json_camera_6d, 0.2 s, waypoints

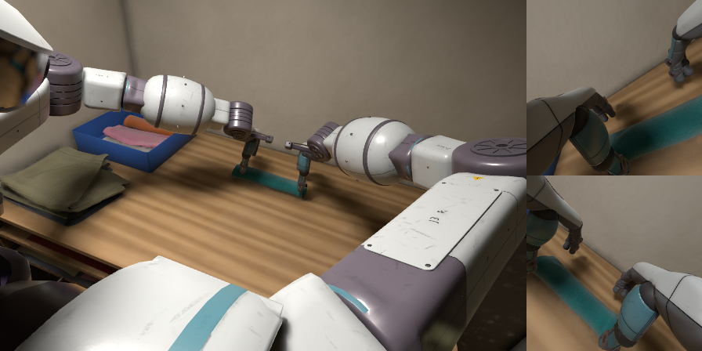R 130 1 1059, -16 75 64, 13 -62 77, 88, tips 21 4 153, 29 113 155, 6 113 154. L -55 -58 1110, -15 75 65, -24 61 -76, 89, tips 21 -3 153, 29 -113 155, 6 -112 154. Base. Camera 683, 9 -81 -58
{"right": {"position": [0.130, 0.001, 1.059], "rotation": [-0.977, -0.211, -0.001, 0.133, -0.621, 0.772], "gripper": 0.088, "thumb": [0.021, 0.004, 0.153], "index": [0.029, 0.113, 0.155], "middle": [0.006, 0.113, 0.154]}, "left": {"position": [-0.055, -0.058, 1.110], "rotation": [0.958, 0.271, -0.091, -0.243, 0.609, -0.755], "gripper": 0.089, "thumb": [0.021, -0.003, 0.153], "index": [0.029, -0.113, 0.155], "middle": [0.006, -0.112, 0.154]}, "base": [0.000, 0.000, 0.000]}

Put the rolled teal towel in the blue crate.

{"right": {"position": [0.125, 0.013, 1.061], "rotation": [-0.976, -0.216, 0.006, 0.142, -0.620, 0.772], "gripper": 0.089, "thumb": [0.022, 0.004, 0.153], "index": [0.030, 0.112, 0.155], "middle": [0.006, 0.113, 0.155]}, "left": {"position": [-0.058, -0.047, 1.114], "rotation": [0.956, 0.278, -0.096, -0.251, 0.601, -0.759], "gripper": 0.089, "thumb": [0.022, -0.003, 0.153], "index": [0.030, -0.113, 0.155], "middle": [0.006, -0.112, 0.154]}, "base": [0.000, 0.000, 0.000]}
